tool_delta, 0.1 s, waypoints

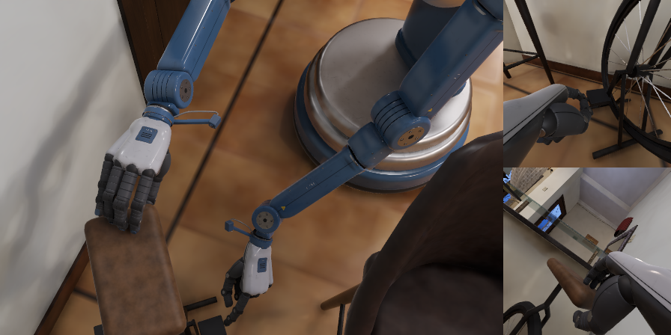R -203 1010 393, -20 67 -72, -17 -74 -65, 65, tips 21 23 176, 29 108 178, 6 110 178, -18 106 173, -39 128 155. L -41 1543 368, -58 80 -16, -30 -4 95, 0, tips 46 -111 134, 41 -155 173, 8 -57 91, -14 -53 84, -31 -53 77. Camera 1708, 2 89 45, 100 -2 0

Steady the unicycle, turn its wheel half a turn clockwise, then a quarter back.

R500501501502500500486t501516498i500492499m500494499r500500500l500501500 L502500501499500501500t500500500i501503501m500500500r500500500l500500500
